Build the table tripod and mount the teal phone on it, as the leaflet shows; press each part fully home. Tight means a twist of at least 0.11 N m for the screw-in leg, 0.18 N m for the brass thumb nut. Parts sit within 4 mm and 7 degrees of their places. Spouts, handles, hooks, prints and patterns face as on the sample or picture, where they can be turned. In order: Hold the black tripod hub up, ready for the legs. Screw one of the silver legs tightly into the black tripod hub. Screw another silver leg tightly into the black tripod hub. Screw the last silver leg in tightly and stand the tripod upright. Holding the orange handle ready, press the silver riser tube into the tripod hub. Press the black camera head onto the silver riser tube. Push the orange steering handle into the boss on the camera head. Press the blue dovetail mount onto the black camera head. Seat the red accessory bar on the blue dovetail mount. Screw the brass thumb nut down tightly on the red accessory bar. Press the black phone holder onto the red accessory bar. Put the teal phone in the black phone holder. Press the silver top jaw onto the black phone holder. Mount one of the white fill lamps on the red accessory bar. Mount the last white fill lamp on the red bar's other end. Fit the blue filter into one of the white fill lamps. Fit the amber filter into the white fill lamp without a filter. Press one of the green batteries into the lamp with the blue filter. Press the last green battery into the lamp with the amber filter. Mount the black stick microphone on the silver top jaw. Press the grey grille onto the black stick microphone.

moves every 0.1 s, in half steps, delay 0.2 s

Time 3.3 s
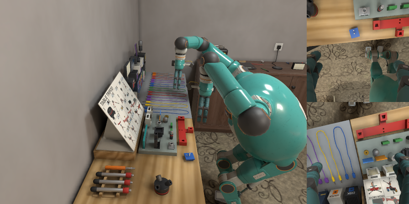C528 R540618543499600500477500403126t500425646i512574647m488574647e583574604 L558616454500600501522499598126t500575645i512426647m488426647e582587389

hold
R500494500e492510502 L500494500
R502480499e482520503 L502482499e496490501
R502464499501500502500e477518500 L502466499501500502500e492480502
R500452500e480506495 L500452500e492468502
R500442500e484494488 L500442500e491460507
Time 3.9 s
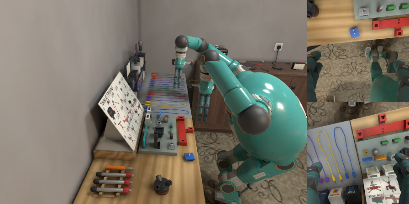C528 R540614543499600500478499403126t500425646i512574647m488574647e581576604 L558613454499600501522499598126t500575645i512426647m488426647e581586389

R500448500e488488489 L502448499e493464504
R500454500501500502500e493482490 L502454499e497462503
R500458500e498478492 L500458500e499462502
R500464500e497480490 L500462500e499466502
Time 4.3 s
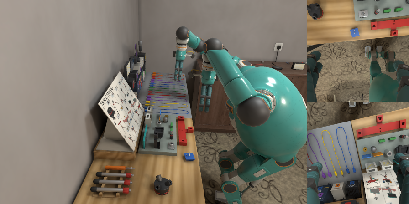C528 R540603543498600500478499403126t500425646i512574647m488574647e577575602 L559601454499600501522499598126t500575645i512426647m488426647e580578390

R500466500e497484490 L500466500e496470501
R500470500499500498500e499484490 L498470501e496470501
R498480501e505480495 L496480501e498472501
R496498501499500498500 L496494501499500498500e490494503
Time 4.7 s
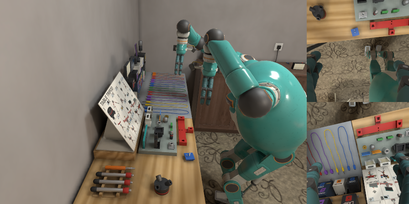C528 R540594543498600500478499403126t500425646i512574647m488574647e577571601 L559593454499600501522499598126t500575645i512426647m488426647e579571390

R496506501 L498502501e489506505
hold
hold
R502494499500500500500
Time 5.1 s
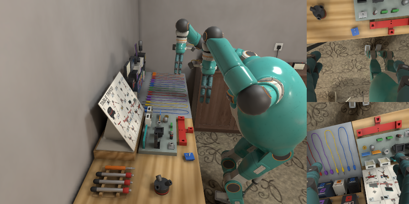C528 R540595543499600500478499403126t500425646i512574647m488574647e577569600 L558592454500600501522499598126t500575645i512426647m488426647e578569390

hold
L497502505500498500500
L488508516501494498500
L478516531503490497500e477502515
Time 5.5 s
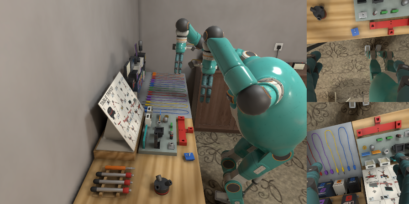C528 R540594543499600500477499403126t500425646i512574647m488574647e577569600 L558592454500600501522499598126t500575645i512426647m488426647e578569391

L467524547507486496500e469502523
L459532561507482494500e456504535
L452542574505476495500e447506546
L451550584503474495500e447498555
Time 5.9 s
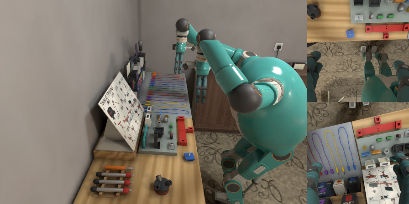C528 R540594543499600500478499403126t500425646i512574647m488574647e577569600 L553596462503600505514495599126t500575645i512426647m488426647e573569394

L452556588501472496500e448498558
L456558585498472499500e453494561
L458562580497474503500e456494566
L464560572493476506500e464492564
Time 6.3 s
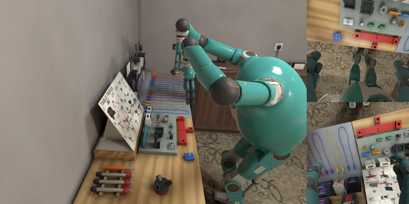C528 R540594543499600500478499403126t500425646i512574647m488574647e577569600 L543607480506600506494494600126t500575645i512426647m488426647e561570406

L469554561493478506500e471490558
L476544546494482508500e480488547
L482532532496488507500e489486534
L488522518497492505500
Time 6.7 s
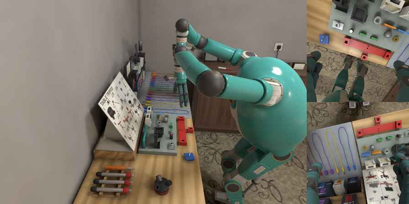C528 R540594543499600500477500403126t500425646i512574647m488574647e577570600 L535619494503600502477499597126t500575645i512426647m488426647e553568420

L494508508
hold
hold
hold
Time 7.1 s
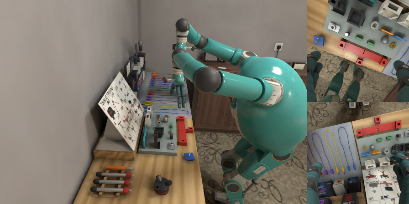C528 R540594543499600500478499403126t500425646i512574647m488574647e577569600 L533623498500600500472500596126t500575645i512426647m488426647e551567425

R500500500
R496504499499504502500
R489508499497510505500
R484514501493516506500
R476520503490522509500
R469526502489528512500e508510523
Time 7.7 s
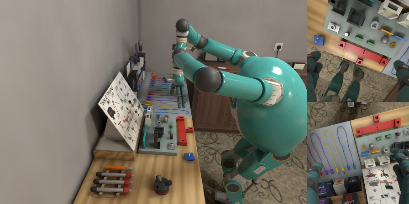C528 R539594543498600499474498403126t500425646i512574647m488574647e577570600 L533623498500600500472500596126t500575645i512426647m488426647e551567425

R463530502485534515500e509510524
R457532504482538516500e510516528
R454536507478542517500e514520535
R449536510476544519500e517520537
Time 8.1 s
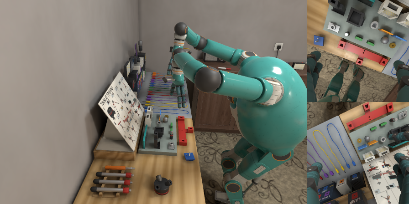C528 R532599543488599491456487411126t500425646i512574647m488574647e579572605 L533623498500600500472500596126t500575645i512426647m488426647e551566425

R447538513472548520500e517524537 L500500500
R446538513468548519500e522526542
R447538517464548519500e525528543
R451536518460548520500e530528546
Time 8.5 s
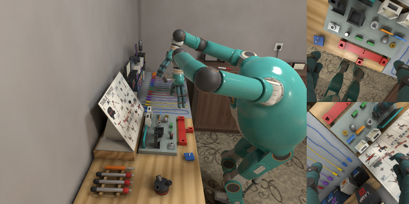C528 R521607545471594481433466434126t500425646i512574647m488574647e582577612 L533623498500600500472500596126t500575645i512426647m488426647e551567425

R456536521457546518500e534530548
R462532521453544517500e536526546
R472530520450540514500e543526548
R484526517445534511500e544524546
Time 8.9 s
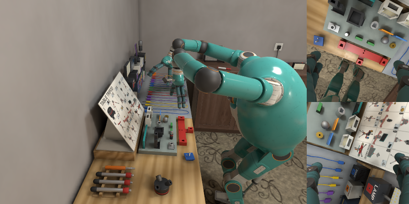C528 R510615548450581469423443473126t500425646i512574647m488574647e588583621 L533623498500600500472500596126t500575645i512426647m488426647e551567425

R494522516443530510500e548522545
R506522513441524506500e549522542
R513508509444516508500e548518538
R510490506451504516500e539516528
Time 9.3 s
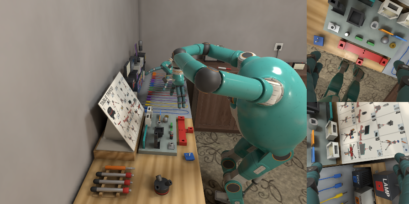C528 R505620552434561457427434519126t500425646i512574647m488574647e597588631 L533623498500600500472500596126t500575645i512426647m488426647e551567425

R502464501463494531500e531510520
R501444496475484543500e523506514
R511446488483474544500e518508512
R527454484489468541500e515508508
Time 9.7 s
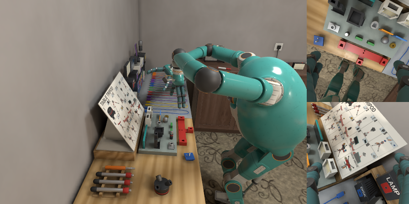C528 R506617554426534442436437545126t500425646i512574647m488574647e606591637 L533623498500600500472500596126t500575645i512426647m488426647e551567425

R543464482493464535500e517506510
R559482479498462530500e515506508
R565500480502460522500e515506508
R568510485505460517500e512504507
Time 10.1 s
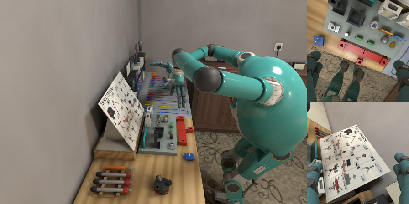C528 R512607550435507425448424538126t500425646i512574647m488574647e610592640 L533623498500600500472500596126t500575645i512426647m488426647e551566425

R570518489508460512500e512502507
R571532492510462507500e510504506
R566532498512464505500e509500504
R561534502513468503500e507500502
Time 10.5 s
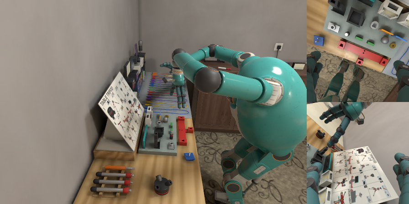C528 R527609546458503409450416521126t500425646i512574647m488574647e613593641 L533624498500600500472500596126t500575645i512426647m488426647e551567425

R553534504513472501500e507500504
R545534506512478499500e505502503
R535526507510482497500e505502503
R527518507508486498500e502500501
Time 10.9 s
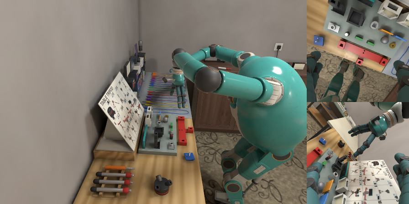C528 R541616546480511403449414501126t500425646i512574647m488574647e615593642 L533623498500600500472500596126t500575645i512426647m488426647e551567425

R518514505506490498500e502500501
R507504502
hold
R500502500
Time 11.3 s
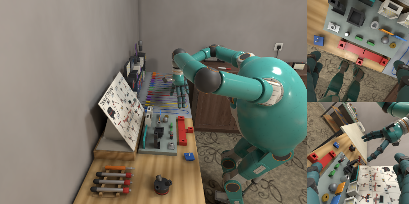C528 R548621548491517402449415490126t500425646i512574647m488574647e616594643 L533623498500600500472500596126t500575645i512426647m488426647e551567425

hold
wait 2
B501503501
B501508502
B502512503
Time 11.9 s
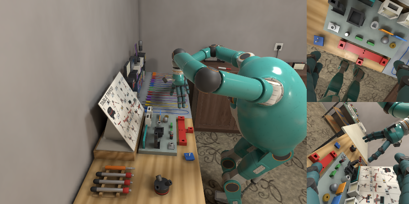C528 R548621548491517402449415490126t500425646i512574647m488574647e616594643 L533623498500600500472500596126t500575645i512426647m488426647e551567425

B503516505
B503519506
B504523506
B505526507
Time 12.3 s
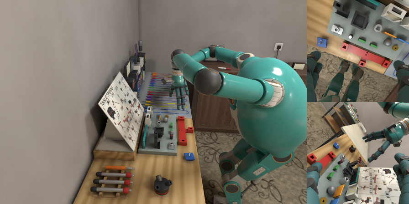C528 R546621542492517402449415489126t500425646i512574647m488574647e613594638 L532623493500600500471500596126t500575645i512426647m488426647e550567420

B505529508
B505531509
B505534510
B506536511
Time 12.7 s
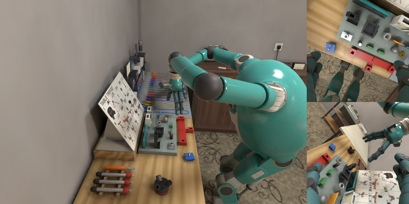C528 R540621530494517402449415488126t500425646i512574647m488574647e606594627 L528623480500600500469500595126t500575645i512426647m488426647e547567407

B506537511
B507538511
B507539511
B507539511
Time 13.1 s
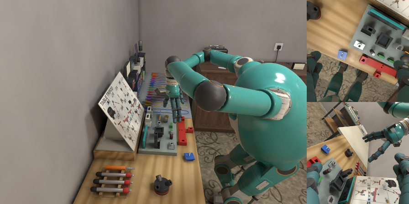C528 R534621512497517402450415487126t500425646i512574647m488574647e596594611 L523623462500600500466500594126t500575645i512426647m488426647e545567390

B506538511
B506538511
B506537511
B506535510
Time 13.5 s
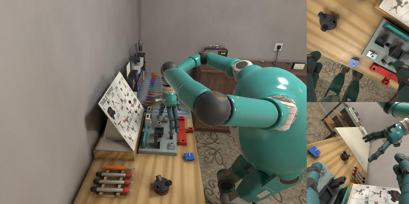C528 R527621492501517401450415485126t500425646i512574647m488574647e586594594 L518623442500600500463500593126t500575645i512426647m488426647e542567371

B506533509
B505530508
B505527508
B504525507
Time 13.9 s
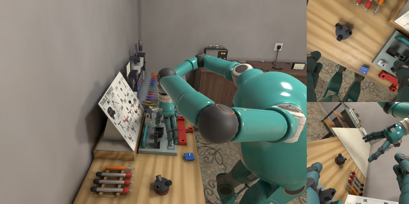C528 R522621474504517402450415483126t500425646i512574647m488574647e578594577 L514623423500600500461500592126t500575645i512426647m488426647e541567353

B504522506
B503518505
B502514505
B501510503
